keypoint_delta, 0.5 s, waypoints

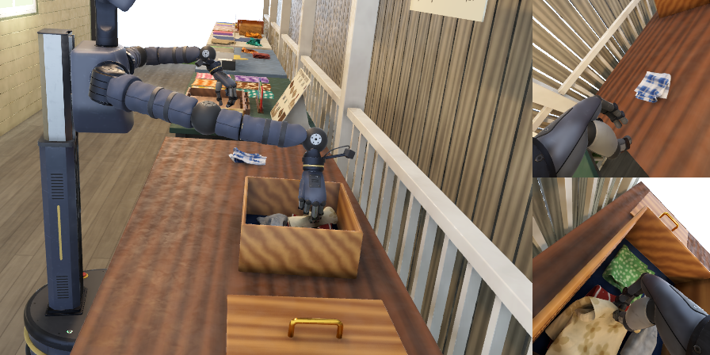R 186 621 1450, -1 96 29, 5 29 -96, 0, tips 14 36 125, 24 49 125, 7 51 126, -10 43 56, -22 42 51. L -140 500 2340, -1 100 0, -91 -1 41, 21, tips 16 -29 124, 23 -65 125, 7 -65 125, -10 -40 66, -21 -39 60. Base. Camera 686, 3 33 94, 100 -8 0

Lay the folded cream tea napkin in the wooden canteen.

R500506485501501498501501498t503519492i497491496m499490495r500500500l501499500 L500500500496500502505500498i500500500m500500500l500500500
